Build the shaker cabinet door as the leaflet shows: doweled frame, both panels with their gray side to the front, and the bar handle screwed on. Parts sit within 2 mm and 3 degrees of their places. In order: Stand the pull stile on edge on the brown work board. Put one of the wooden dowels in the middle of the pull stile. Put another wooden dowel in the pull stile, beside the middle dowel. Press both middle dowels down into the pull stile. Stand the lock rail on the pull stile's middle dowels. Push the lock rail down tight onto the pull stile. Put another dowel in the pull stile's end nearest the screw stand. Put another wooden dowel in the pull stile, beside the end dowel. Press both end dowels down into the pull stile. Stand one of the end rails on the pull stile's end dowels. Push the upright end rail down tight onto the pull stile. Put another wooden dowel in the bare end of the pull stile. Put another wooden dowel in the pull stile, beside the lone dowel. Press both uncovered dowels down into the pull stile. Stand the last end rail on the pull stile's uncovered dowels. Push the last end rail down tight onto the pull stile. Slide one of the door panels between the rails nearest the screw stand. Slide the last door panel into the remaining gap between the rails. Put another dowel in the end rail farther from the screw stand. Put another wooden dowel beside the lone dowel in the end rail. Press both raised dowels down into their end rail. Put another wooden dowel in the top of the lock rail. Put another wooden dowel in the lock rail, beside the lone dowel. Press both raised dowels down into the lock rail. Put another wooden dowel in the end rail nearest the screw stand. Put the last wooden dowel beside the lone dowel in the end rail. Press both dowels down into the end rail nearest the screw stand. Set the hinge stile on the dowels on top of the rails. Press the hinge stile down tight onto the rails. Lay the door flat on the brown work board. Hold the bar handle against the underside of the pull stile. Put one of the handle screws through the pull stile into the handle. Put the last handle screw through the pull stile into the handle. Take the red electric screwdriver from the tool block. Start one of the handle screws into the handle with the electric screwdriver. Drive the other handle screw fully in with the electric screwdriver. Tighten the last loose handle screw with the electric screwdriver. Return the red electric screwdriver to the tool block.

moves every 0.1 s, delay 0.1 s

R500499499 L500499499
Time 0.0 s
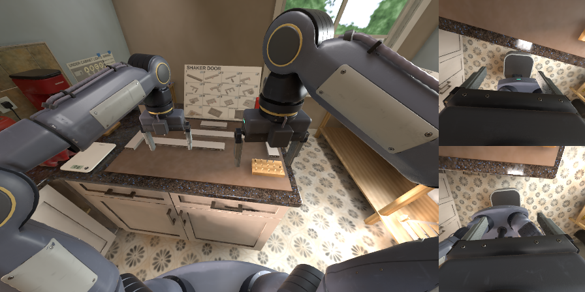C540 R526564311500600500600500503110e576537259 L461580343500600500600500503110e430537273 E498541

R500497499 L500497499
R500491499e500491500 L500491499e500491500
R500483498e500482499 L500483499e500482500
R500476498e500477500 L500475498e500477500
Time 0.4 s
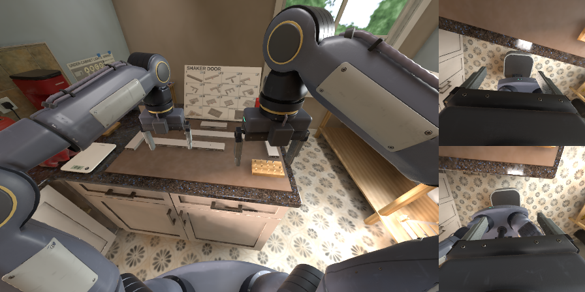C540 R526563311500600500600500503110e575538259 L461580343500600500600500503110e430538273 E498541

R500471499e499478503 L500471498e501478501
R500474500e499478502 L500473499e501478501
R500478499e500478500 L500478499e500479501
R500479498e500478499 L500479499e500478500
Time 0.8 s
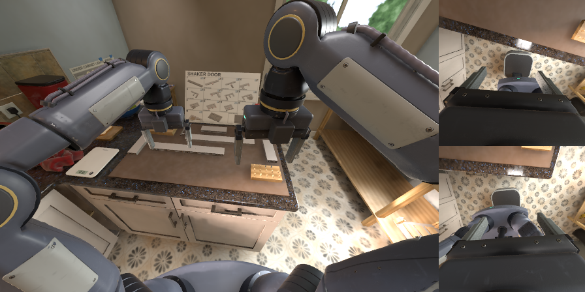C540 R526562311500600500600500503110e575538260 L461579343500600500600500503110e430538273 E498541

R500477498e500478500 L500477499e500478500
R500478498e500478500 L500478499e500478500
R500483499e501479498 L500483499e499478499
R500491499e502485498 L500491499e499485499
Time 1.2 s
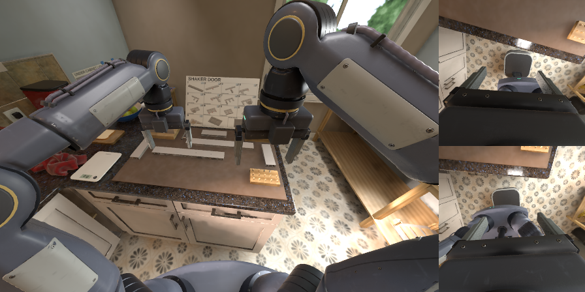C540 R526562311500600500600500503110e575538260 L461579343500600500600500503110e430538273 E498541

hold
hold
hold
hold
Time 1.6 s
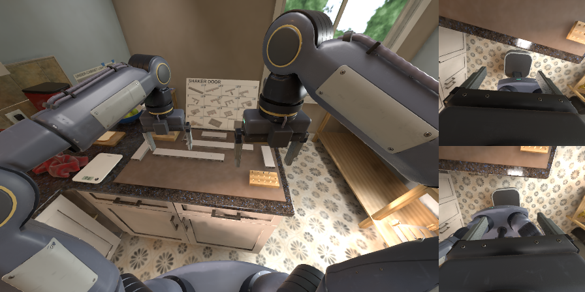C540 R526564311500600500600500503110e576537259 L461581343500600500600500503110e430537273 E498541

R499505503500498500463 L500499498
R498512510500495500500
R497523521500490500500
R496531530500486500500
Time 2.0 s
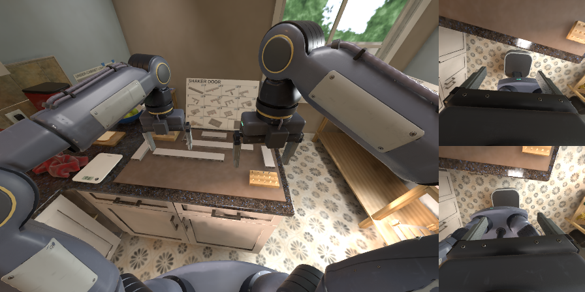C540 R525568314500600500600500508110e575536260 L461580343500600500600500503110e430537273 E498541

R495536534500484500500
R494539536501483500500
R494539536501483500500
R495539537501483500500
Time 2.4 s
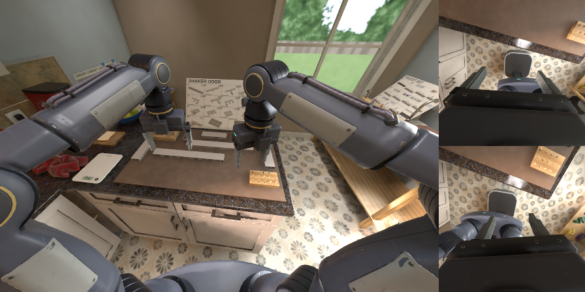C540 R523583329500600499595500530073e572536267 L461581343500600500600500503110e430537273 E498541

R495539537501483501500
R495538536501483501500
R495538536501483500500
R494539537501483500500
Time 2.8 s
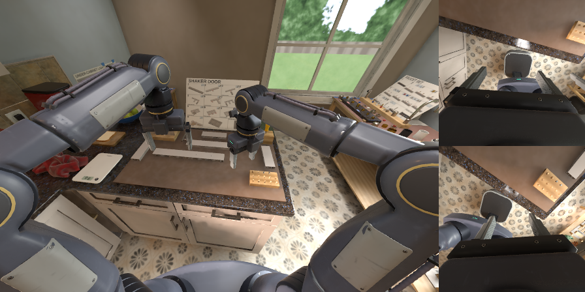C540 R521600344500600500585500553073e568538279 L461580343500600500600500503110e430537273 E498541

R494539537500483500500
R495539537500483500500
R494538537501483500500
R495539537501483501500
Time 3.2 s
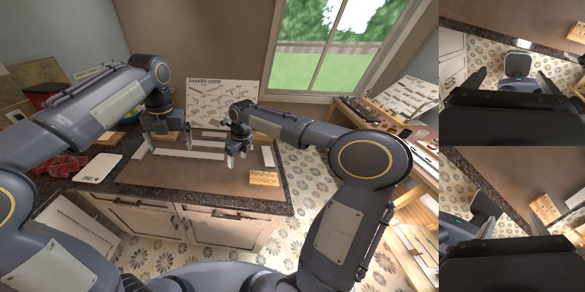C540 R519617360500600499569501572073e563544295 L461580343500600500600500503110e430537272 E498541

R494538536501483501500
R495539537501483500500
R494539537501483500500
R495539537501483500500
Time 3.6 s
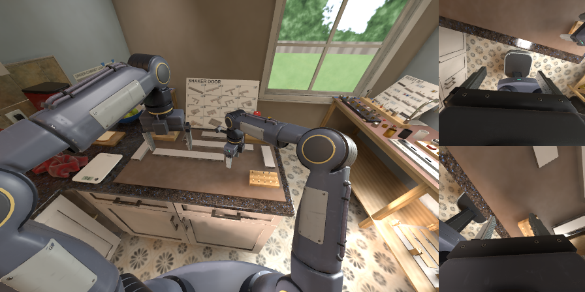C540 R517633376500600499549501587073e559554310 L461580343500600500600500503110e430537272 E498541

R494538537501483500500
R495534533501485500500
R496527525501488500500
R497516516501493501500
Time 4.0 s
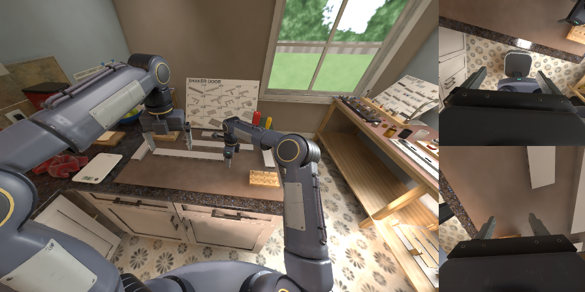C541 R515649390500600499528501596073e553569323 L461580343500600500600500503110e430537272 E498541

R498507508501496501500
hold
hold
hold
hold
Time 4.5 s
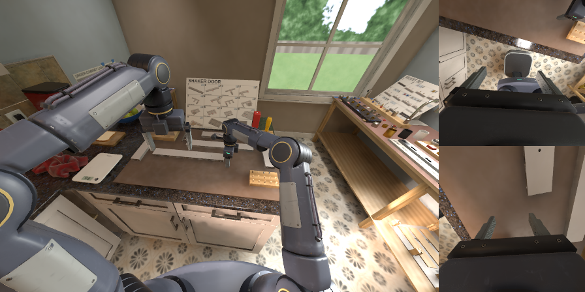C541 R514652394499600500523500597073e552574327 L461580342500600500600500503110e430537272 E498541

hold
R501498498
hold
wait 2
B502503501
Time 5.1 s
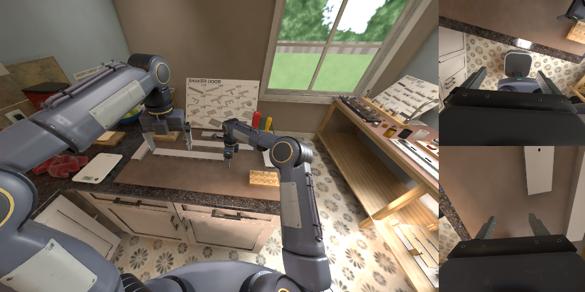C541 R515651393499600500523500597073e552573327 L461580343500600500600500503110e430537272 E498541

B508511504
B516522507
B524534511
B530542514
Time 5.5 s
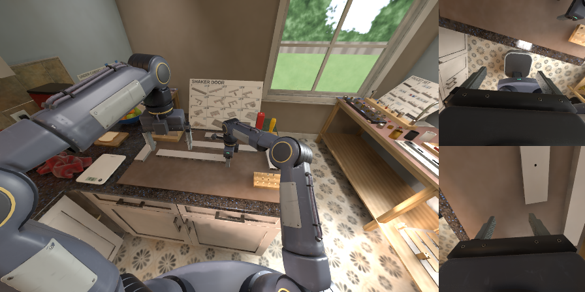C540 R514651394499600500523500597073e553574326 L461580343500600500600500503110e431537272 E498541

B534548516
B535550517
B535550517
B532545515
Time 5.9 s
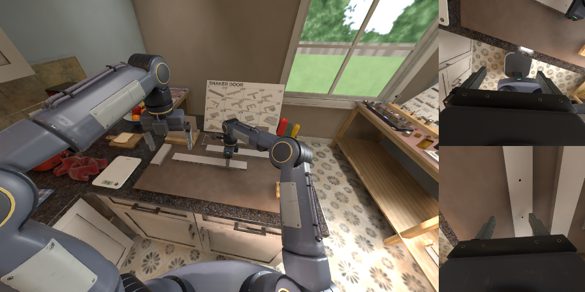C541 R515652393499600500523500597073e555574324 L461581343500600500600500503110e433537271 E498541

B528539513
B520528510
B511516506
hold
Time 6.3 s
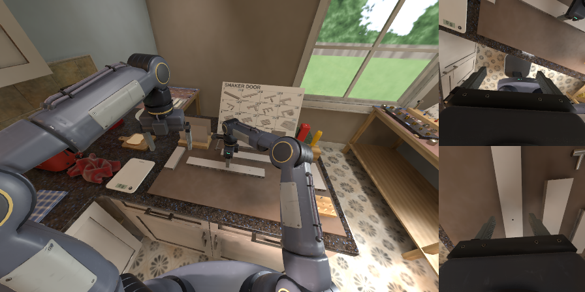C541 R515652393500600500523500597073e554573325 L462581342500600500600500503110e432537271 E498541

hold
hold
R499500500
hold
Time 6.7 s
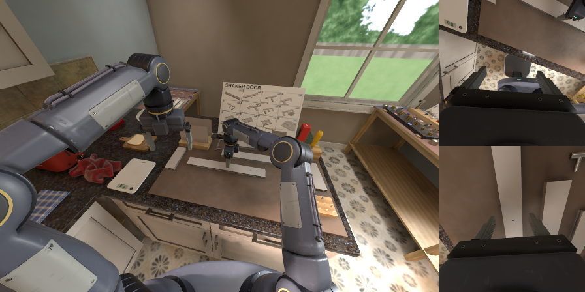C540 R515651393499600500523500597073e552573327 L461580342500600500600500503110e430537272 E498541

hold
hold
R501505498
R500511498
R500514498
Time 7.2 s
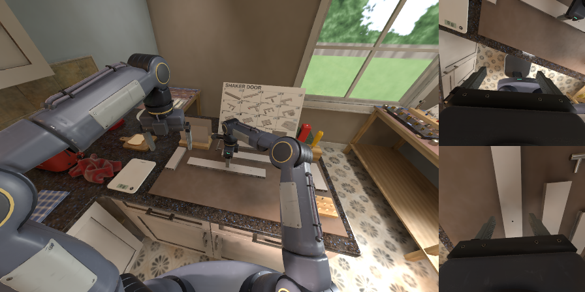C540 R515652393499600500523500597073e552574327 L461580343500600500600500503110e430537272 E498541

R500513499
R501507499
R501502499
R500499499
